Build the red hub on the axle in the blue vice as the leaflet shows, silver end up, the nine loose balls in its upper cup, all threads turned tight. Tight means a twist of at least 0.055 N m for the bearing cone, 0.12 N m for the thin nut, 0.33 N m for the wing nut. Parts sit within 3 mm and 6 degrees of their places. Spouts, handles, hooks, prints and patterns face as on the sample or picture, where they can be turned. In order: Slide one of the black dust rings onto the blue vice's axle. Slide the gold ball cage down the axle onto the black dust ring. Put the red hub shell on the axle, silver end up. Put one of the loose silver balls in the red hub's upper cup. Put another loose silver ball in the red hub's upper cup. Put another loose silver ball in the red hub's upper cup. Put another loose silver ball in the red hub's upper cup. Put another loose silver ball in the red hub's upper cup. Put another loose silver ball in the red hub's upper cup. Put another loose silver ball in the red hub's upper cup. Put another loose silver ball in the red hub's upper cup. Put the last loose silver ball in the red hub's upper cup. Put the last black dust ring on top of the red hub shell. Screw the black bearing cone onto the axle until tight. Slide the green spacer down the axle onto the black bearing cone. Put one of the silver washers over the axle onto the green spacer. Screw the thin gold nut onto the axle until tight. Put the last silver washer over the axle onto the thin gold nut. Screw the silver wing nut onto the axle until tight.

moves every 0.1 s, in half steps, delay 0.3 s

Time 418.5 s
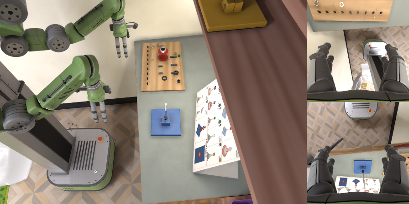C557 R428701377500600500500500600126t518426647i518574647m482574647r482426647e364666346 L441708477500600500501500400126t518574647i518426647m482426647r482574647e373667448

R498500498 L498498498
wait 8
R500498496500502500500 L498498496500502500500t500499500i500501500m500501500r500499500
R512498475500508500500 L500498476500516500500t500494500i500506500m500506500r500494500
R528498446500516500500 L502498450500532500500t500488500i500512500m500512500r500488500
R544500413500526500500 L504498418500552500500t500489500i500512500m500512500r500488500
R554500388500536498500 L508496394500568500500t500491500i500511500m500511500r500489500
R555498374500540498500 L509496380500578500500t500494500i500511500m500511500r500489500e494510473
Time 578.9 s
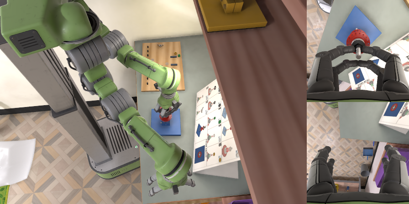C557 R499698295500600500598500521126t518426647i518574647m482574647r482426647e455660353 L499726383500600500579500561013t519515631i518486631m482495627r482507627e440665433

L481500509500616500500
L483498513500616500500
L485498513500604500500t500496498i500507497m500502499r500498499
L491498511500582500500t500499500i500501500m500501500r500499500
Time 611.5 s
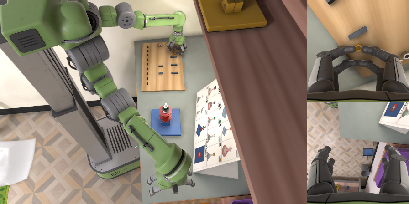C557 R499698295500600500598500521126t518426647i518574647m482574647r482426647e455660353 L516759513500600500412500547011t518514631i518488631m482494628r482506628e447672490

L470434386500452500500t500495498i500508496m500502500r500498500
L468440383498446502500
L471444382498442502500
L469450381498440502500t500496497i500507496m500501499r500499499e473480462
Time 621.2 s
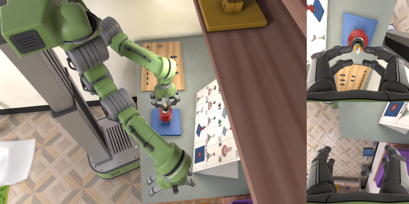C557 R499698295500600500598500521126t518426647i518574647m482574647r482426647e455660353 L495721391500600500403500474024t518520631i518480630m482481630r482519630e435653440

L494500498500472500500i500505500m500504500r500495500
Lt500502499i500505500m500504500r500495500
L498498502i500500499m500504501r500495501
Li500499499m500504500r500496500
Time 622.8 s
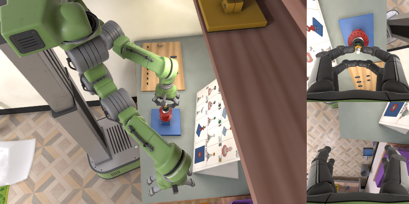C557 R499698295500600500598500521126t518426647i518574647m482574647r482426647e455660353 L498721391500600499405500530011t519514630i518487630m482493628r482506628e437658439

L503500484502618498500
L499502484500618500500
L495500484500618500500
L493500485500618500500
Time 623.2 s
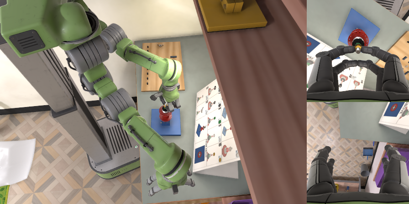C557 R499698295500600500598500521126t518426647i518574647m482574647r482426647e455660353 L501721388500600500461500592011t519514630i518487631m482493628r482506628e440660436

L489500485500618500500
L485500489500616500500
L483500491500618498500
L480502495498618498500
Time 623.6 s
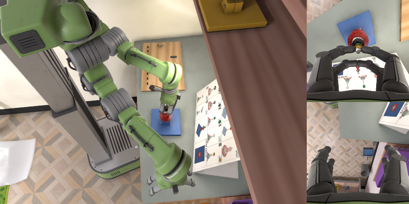C557 R499698295500600500598500521126t518426647i518574647m482574647r482426647e455660353 L500721385500600500546500589011t519513630i518486631m482493628r482506628e441662434

L480502499500618500500
L480502503500618500500
L479502507500618500500
L481502509500618500500
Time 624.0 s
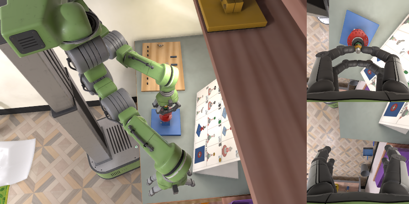C557 R499698295500600500598500521126t518426647i518574647m482574647r482426647e455660353 L497721382500600500597500523011t519513630i518486631m482493628r482506628e439666433

L483502513500614500500t500493496i500512494m500505497r500495497
L487502511500594500500t500498499i500504498m500502499r500498499
L491500509500568500500t500501500i500499500m500499500r500501500
L496500506500536502500t500502500i500499500
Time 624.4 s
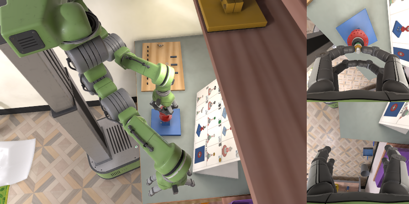C557 R499698295500600500598500521126t518426647i518574647m482574647r482426647e455660353 L494721383501600500580500440011t519513630i518486631m482493628r482506628e437671434

L498500502500506502500t500502500i500499500m500498500r500502500
L498498498500480500500t500503500i500498500m500497500r500503500
L500498496500460500500t500505500i500495500m500492501r500508501
L503498492500430500500i500493500m500491502r500510502
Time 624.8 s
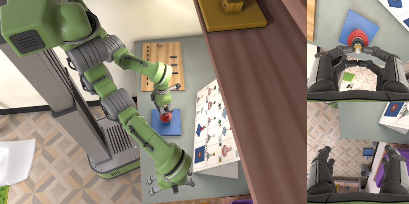C557 R499698295500600500598500521126t518426647i518574647m482574647r482426647e455660353 L492721385500600500540500408014t519515631i518485631m482492628r482507628e436674435

L509496491500404500500i500496500m500492502r500509502
L511496491500392498500i500500499r500506501
L512498495500390498500m500497501r500504501
L514498497498388500500i500501500
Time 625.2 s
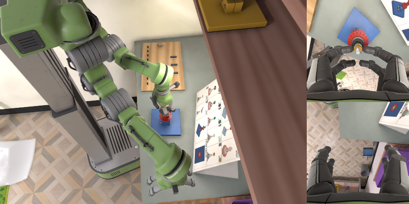C557 R499698295500600500598500521126t518426647i518574647m482574647r482426647e455660353 L493721384500600500565500424023t519519631i518481631m482486629r482513629e436672435

L516498503498388500500
L514498507500390500500t500499500
L512498507500390500500
L511498509500390498500
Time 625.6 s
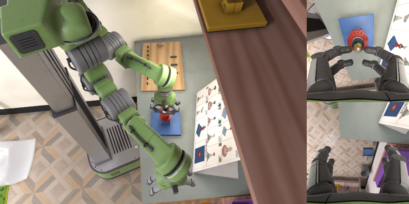C557 R499698295500600500598500521126t518426647i518574647m482574647r482426647e455660353 L496721382500600500600500495024t519520630i518480630m482481630r482519630e439666433

L509500513500390500500
L507500517500390500500
L503498518500390500500
L499498518500390500500
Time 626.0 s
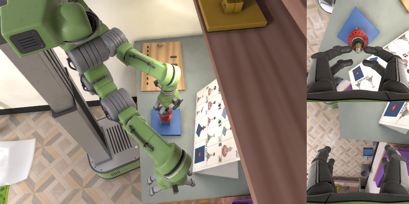C557 R499698295500600500598500521126t518426647i518574647m482574647r482426647e455660353 L500721383500600500572500569024t519520630i518480631m482481630r482520630e440662433

L497498518500390500500
L493498518500390498500
L489500517500390500500
L487500515500390500500
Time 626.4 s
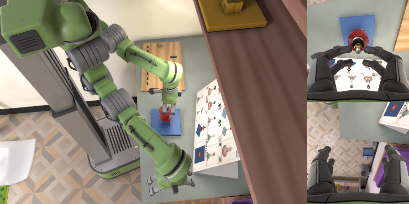C557 R499698295500600500598500521126t518426647i518574647m482574647r482426647e455660353 L501721386500600500510500600024t519519630i518480631m482481630r482520630e441658435

L485498513500390500500
L481498509500390500500
L479500507500390500500
L480498503500390500500
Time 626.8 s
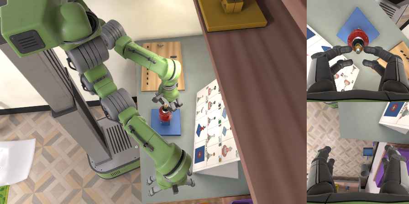C557 R499698295500600500598500521126t518426647i518574647m482574647r482426647e455660353 L499722390500600500427500568024t519519630i518480631m482481630r482520630e439655438

L480498501500390500500
L482498497500390500500
L482500495500394500500t500497500i500503500m500502500r500497500
L486500493500418500500t500495500i500505500m500505500r500495500
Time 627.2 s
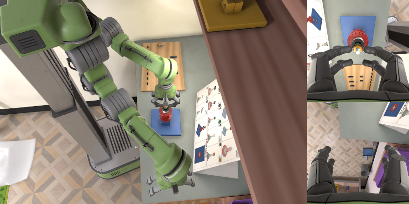C557 R499698295500600500598500521126t518426647i518574647m482574647r482426647e455660353 L496722391500600500400500504024t519519630i518480631m482481630r482520630e436653439

L490500495500444500500i500505500
L494498498500472500500t500497500i500505500m500505500r500495500
L496498500500490500500t500501500i500505500m500505500r500495500
L498498502t500502500i500500499m500505500r500495500
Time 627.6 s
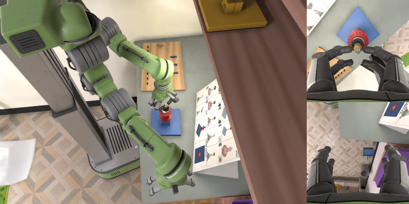C557 R499698295500600500598500521126t518426647i518574647m482574647r482426647e455660353 L493722390500600500430500429019t519517630i518482631m482482630r482518630e434654439

Lt500499499i500504498m500502499r500498499e498548502
Lt500495497i500509495m500506496r500494496
Lt500491495i500514492m500510493r500490493
L498498502500506498500i500514491m500510493r500490493
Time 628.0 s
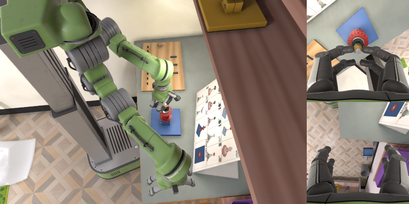C557 R499698295500600500598500521126t518426647i518574647m482574647r482426647e455660353 L493721389500600500440500420015t519516631i518485631m482488630r482512631e434653439

L500498504500528498500t500490496i500516492m500509496r500491496
L504498506500554500500
L507498509500584500500
L511500509500606500500i500516491r500492495
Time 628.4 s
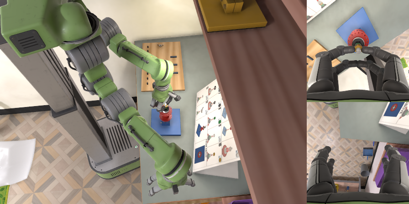C557 R499698295500600500598500521126t518426647i518574647m482574647r482426647e455660353 L493722390500600500439500421012t519514630i518487630m482494626r482506627e434654439

L514500505500616500500m500508495
L516500503500618500500
L514500499500618500500
L514500495500618500500
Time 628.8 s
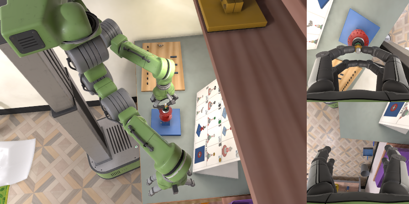C557 R499698295500600500598500521126t518426647i518574647m482574647r482426647e455660353 L495721391500600500406500466011t519514630i518486631m482494628r482506628e435656440

L513500491500618498500
L509500489500618498500
L507500486500618498500
L503500484500616500500t500492495i500515491m500507496r500493496
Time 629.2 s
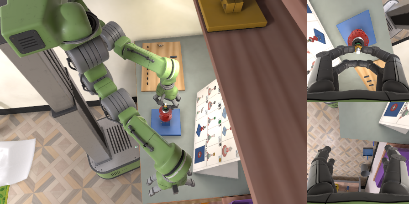C557 R499698295500600500598500521126t518426647i518574647m482574647r482426647e455660353 L499721390500600500414500550011t519514630i518487631m482494628r482506628e438658438

L499500484500616500500
L495500484500618500500
L491498485500618498500
L489498487500618498500
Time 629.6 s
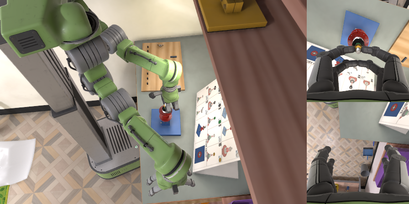C557 R499698295500600500598500521126t518426647i518574647m482574647r482426647e455660353 L501721388500600500472500596011t519514630i518487631m482494628r482506628e440661436

L485500489500618500500t500491495i500516491m500508495r500492495
L483498491500618500500
L480498495500618500500
L480498499500618500500
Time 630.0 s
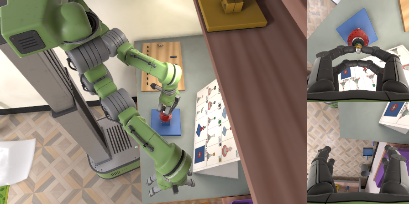C557 R499698295500600500598500521126t518426647i518574647m482574647r482426647e455660353 L500721384500600500564500577011t519514630i518487631m482494628r482506628e440663434

L480500503500618500500
L479500507500618500500
L481500511500618500500
L485500513500614500500t500494497i500512494m500506497r500494497
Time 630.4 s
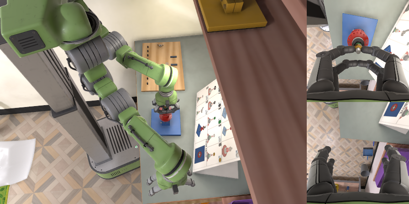C557 R499698295500600500598500521126t518426647i518574647m482574647r482426647e455660353 L497721382500600500599500512011t519514630i518487631m482494628r482506628e439667433

L489500511500594500500t500498499i500504498m500502499r500498499
L491498509500568500500t500501500i500499500m500499500r500501500
L496498506500534500500t500501500i500499500
L498498502500506502500t500502500i500498500m500498500r500502500
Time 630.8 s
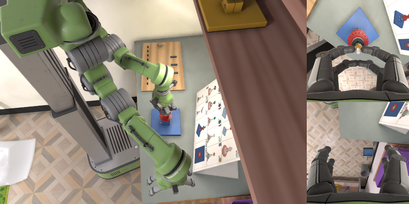C557 R499698295500600500598500521126t518426647i518574647m482574647r482426647e455660353 L493721384500600500566500425011t519514630i518487631m482494628r482506628e436672435

L498498498500480500500t500502500i500498500m500497500r500503500
L500498496500458500500t500506500i500495500m500492501r500508501
L505498492500430500500t500505500i500494499m500490502r500510502
L509496491498404500500t500503500i500497499m500491502r500509502
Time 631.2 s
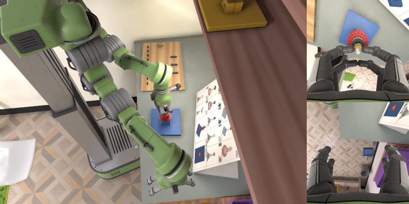C557 R499698295500600500598500521126t518426647i518574647m482574647r482426647e455660353 L492721385500600500541500409015t519515631i518484632m482493628r482508628e436673435

L511498491498392500500
L512500495500390500500t500499500m500497501
L514498497500390500500
L514498501500390498500
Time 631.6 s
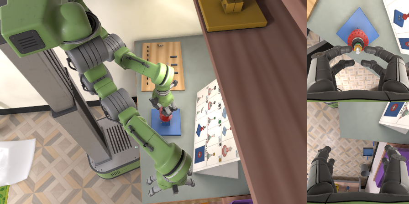C557 R499698295500600500598500521126t518426647i518574647m482574647r482426647e455660353 L494721383500600500579500438025t519521631i518479631m482484630r482517630e437670434

L514498505500390498500m500499500
L514498507500390500500
L511496511498388500500
L509498515498390500500r500501500
